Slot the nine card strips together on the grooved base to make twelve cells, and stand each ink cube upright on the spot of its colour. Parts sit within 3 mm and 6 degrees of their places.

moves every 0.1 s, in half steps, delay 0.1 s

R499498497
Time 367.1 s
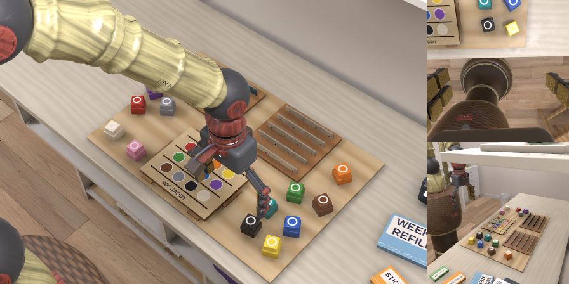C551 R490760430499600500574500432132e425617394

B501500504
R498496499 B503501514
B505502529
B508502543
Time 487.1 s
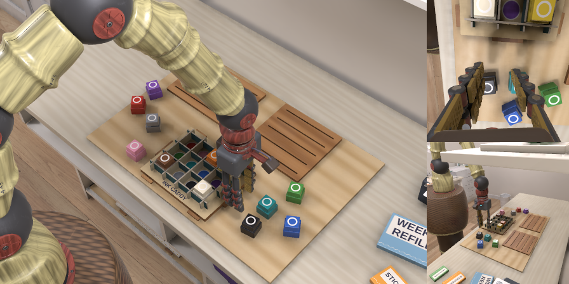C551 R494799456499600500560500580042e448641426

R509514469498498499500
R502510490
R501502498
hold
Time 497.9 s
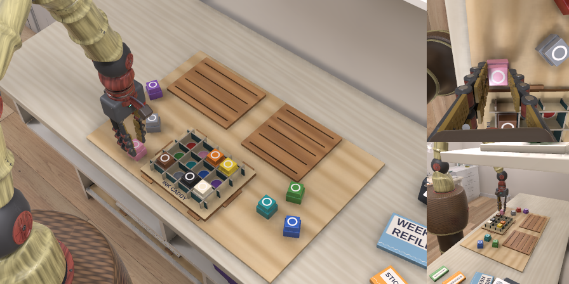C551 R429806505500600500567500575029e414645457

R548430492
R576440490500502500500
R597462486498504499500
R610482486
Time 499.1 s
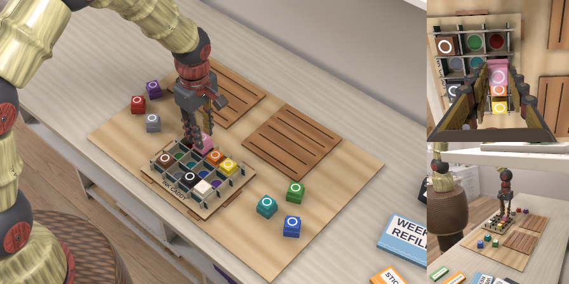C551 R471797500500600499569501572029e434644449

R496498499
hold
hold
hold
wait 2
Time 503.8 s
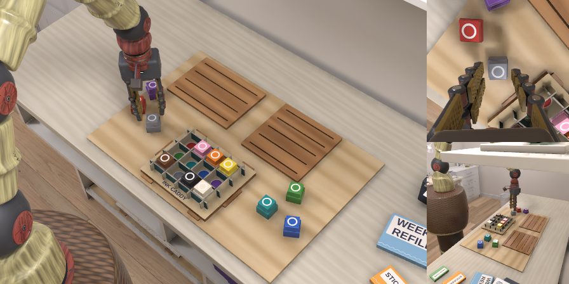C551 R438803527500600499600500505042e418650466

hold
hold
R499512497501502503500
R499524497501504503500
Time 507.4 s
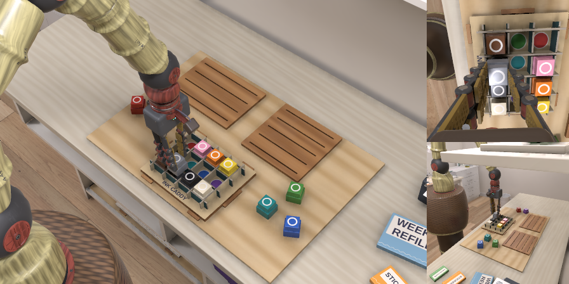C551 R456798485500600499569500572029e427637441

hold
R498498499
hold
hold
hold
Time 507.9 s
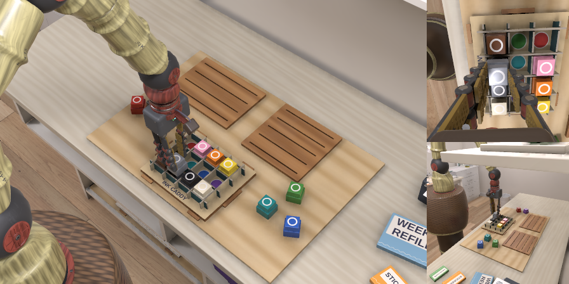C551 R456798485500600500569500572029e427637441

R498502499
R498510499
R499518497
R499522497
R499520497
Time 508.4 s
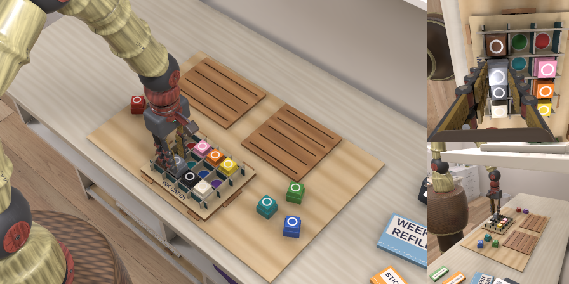C551 R456800485500600500569500572029e428639443

R499518497
R499512497
R499508497502500501510
R500502500502500501507
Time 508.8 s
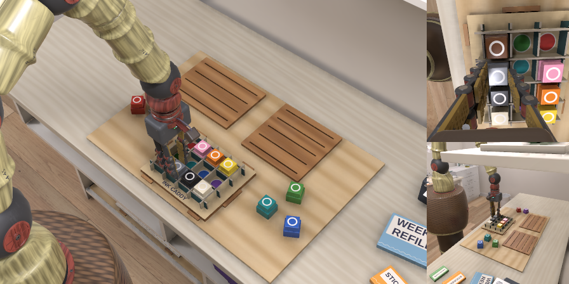C551 R456805484500600499569501572029e429642445

hold
hold
hold
hold
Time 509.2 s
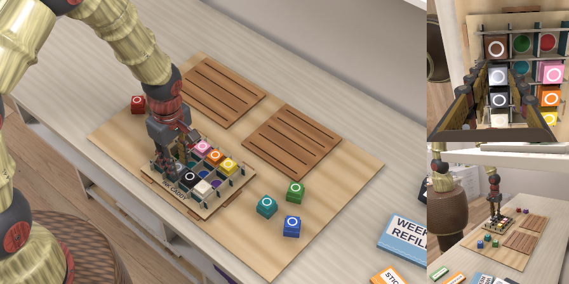C551 R456805485499600500569500572033e430642445

hold
hold
R499480497
R497464501
R491444514500496500500
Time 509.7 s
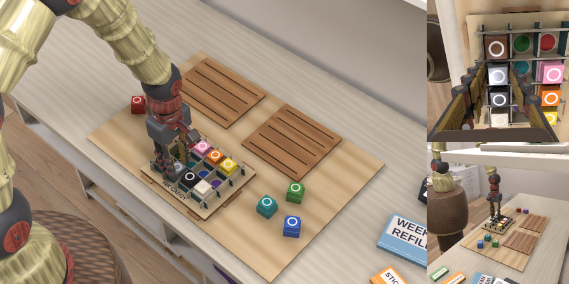C551 R456804485499600500569500572037e429642445

R480440529498488499505
R468458561500478500500
R456490588500470500500
R449510600500466500500
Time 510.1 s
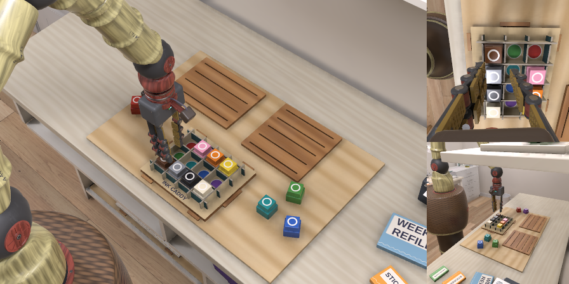C551 R452794491500600500563500578037e424636443

R448510602500464500500
R450508599500464500500
R450508597502464501500
R450510597502464501500
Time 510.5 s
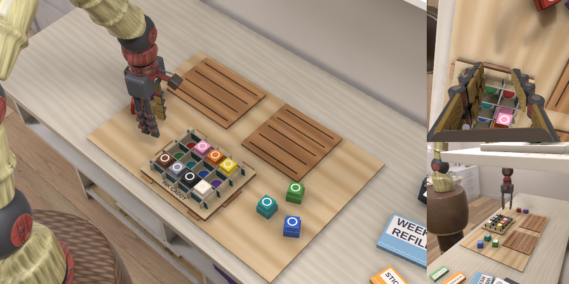C551 R442796513501600499541501591042e419642456

R452512597502464501500
R453512596502466501500
R456512588502468501500
R470514561502478501500
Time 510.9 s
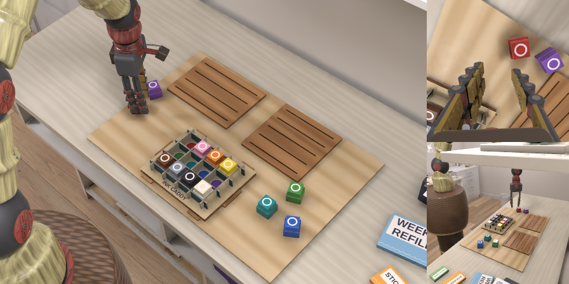C551 R432799534501600498517501599042e414650468

R484514530502488501500
R496508509
R502498501504498501500
hold
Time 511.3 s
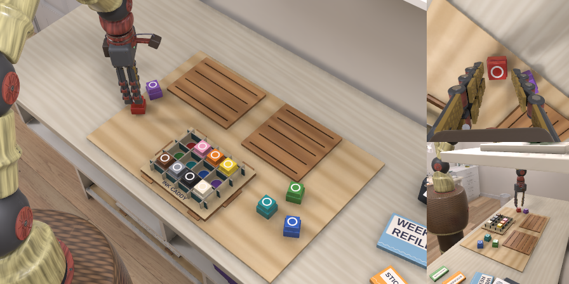C551 R427802543501600499505501600042e412656474

hold
hold
hold
R503498499
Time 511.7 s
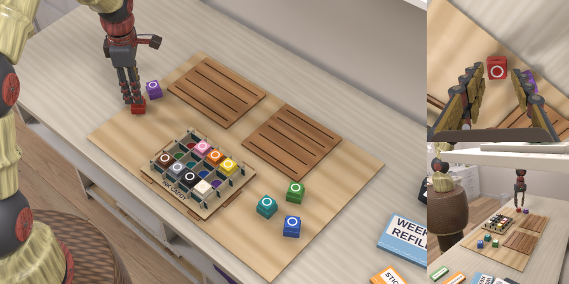C551 R427802543500600500505500600042e412655474

hold
hold
hold
R502510494
R500524494499498502500
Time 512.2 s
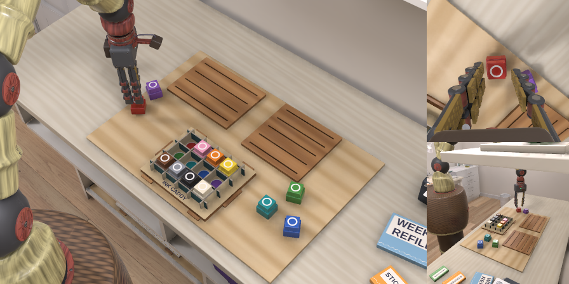C551 R428803543500600500505500600042e412656474

R500526494
R501516496500500500482
R501506498
hold
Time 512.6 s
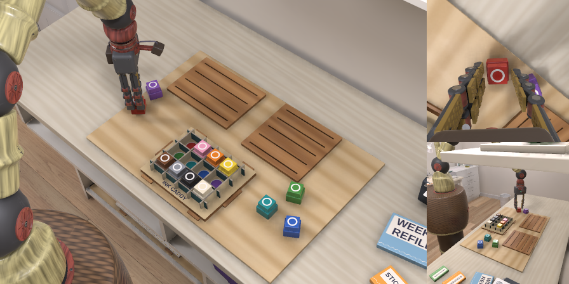C551 R428808543500600499504501600042e413659475

R501498498
hold
hold
hold
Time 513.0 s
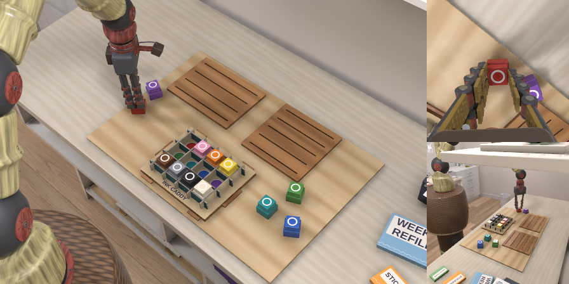C551 R428808543500600499504501600030e413659476

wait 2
R501484496
R505470493500502500500
R519452479500510500500
R536444460500520500500
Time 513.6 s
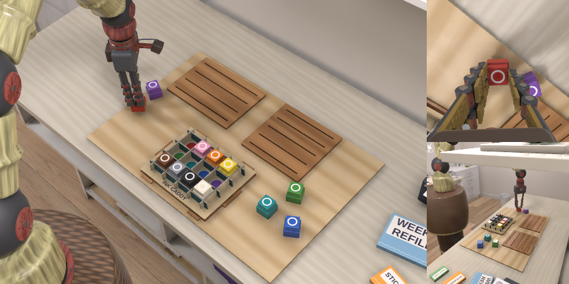C551 R428805542500600499506501600029e412657474

R555450444499530502500
R567468431499538502500
R573484425498542499500
R573492425498542499500
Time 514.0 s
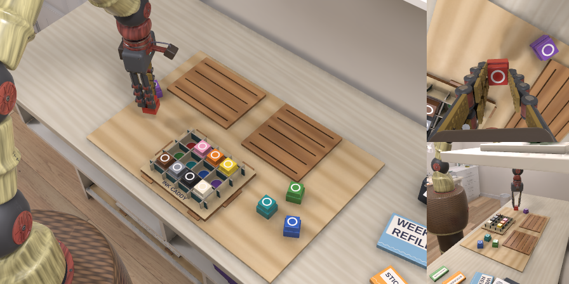C551 R440796530499600500529500596029e417648465

R573494427498542499500
R571494426498542499500
R568496427499540497500
R561498435499536497500
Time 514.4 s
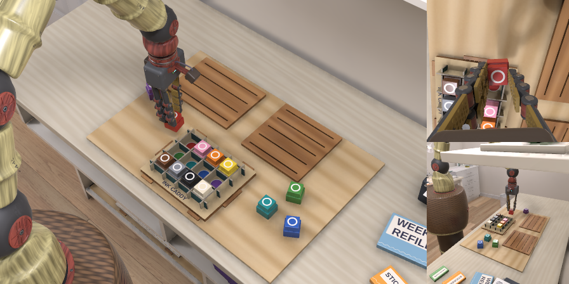C551 R455795515499600500557501582029e425645457

R542502456498526499500
R521506478498514499500
R505508491
R499504497
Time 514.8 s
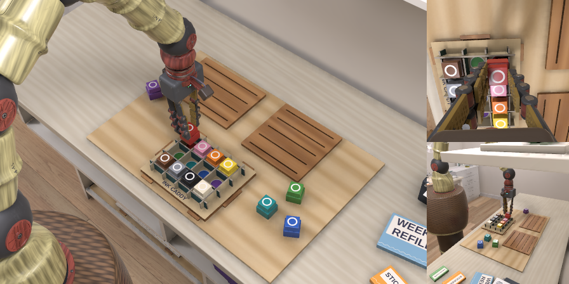C551 R463797507499600499569501572029e430644453

hold
hold
hold
hold
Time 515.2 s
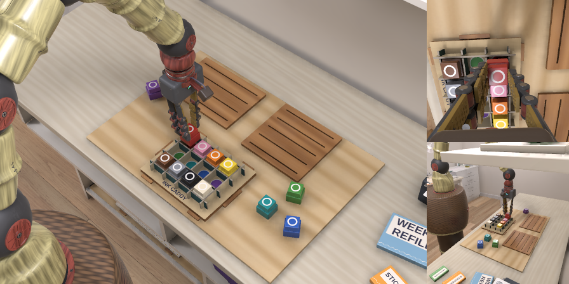C551 R463797507500600499569501572029e430644453

R496496499
hold
R496496499
hold
hold
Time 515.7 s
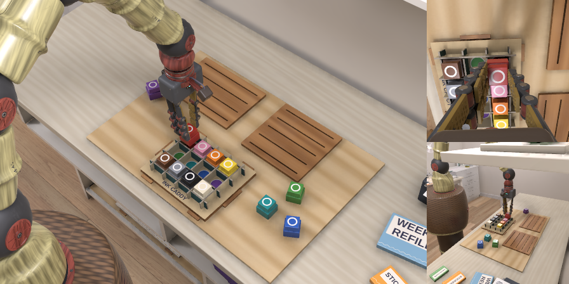C551 R463797507500600499569501572029e430644453

hold
R501504498502500501500
R501510498503500499500
R501516498
R499518497
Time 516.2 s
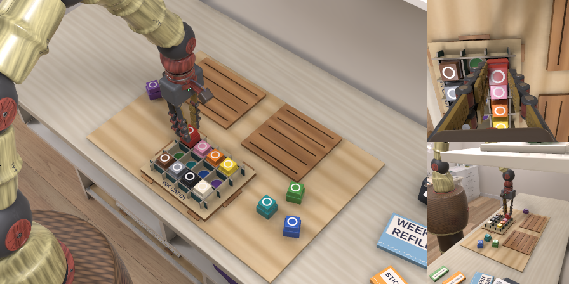C551 R463799507500600500569500572029e431645453

R499520497
R498518499
R498512499
R498506499500500500510
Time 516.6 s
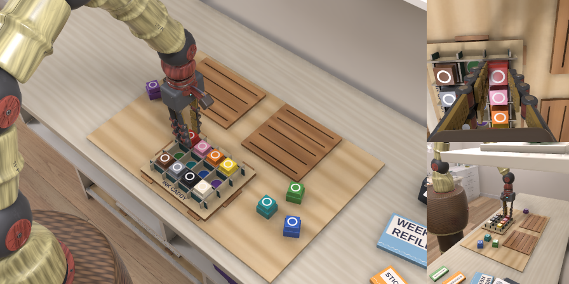C551 R463804507500600500569500572029e432648456

R499502497500500500507
hold
hold
hold
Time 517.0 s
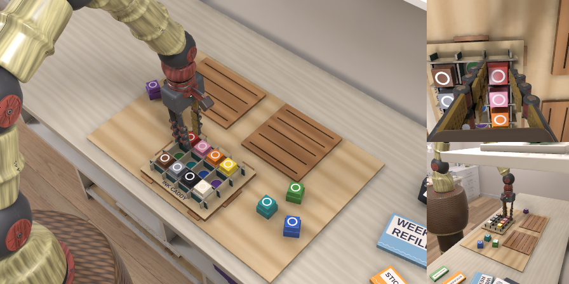C551 R463805507500600500569500572037e432649456

hold
hold
hold
R498482499
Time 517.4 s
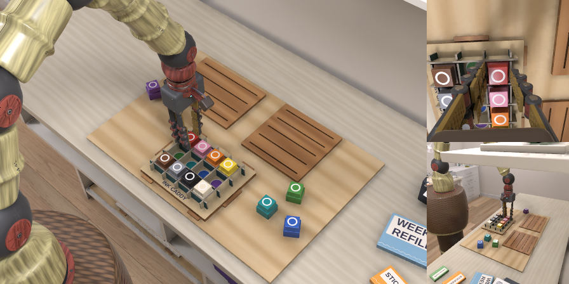C551 R463805507500600500569500572037e432649456

R497468503
R483462528500508500500
R469468554500516500505
R455482579500520500500
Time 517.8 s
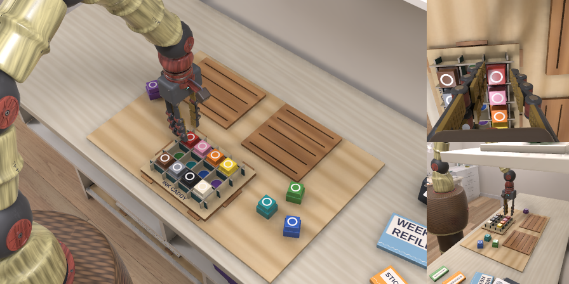C551 R461799511500600500572500569037e430646455

R450494592500524500500
R447502593500526500500
R447502593502526501500
R448502592502524501500
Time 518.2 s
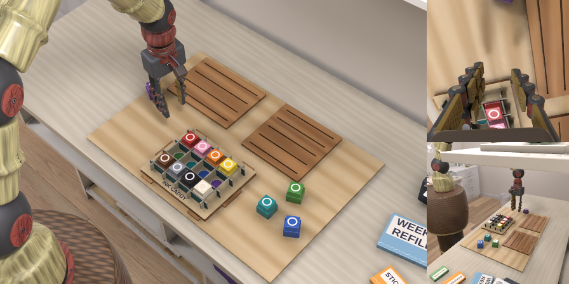C551 R451799530500600499583500556042e425650464

R448502592502524501500
R451504590502524501500
R456504582502522501500
R471508555502516501500
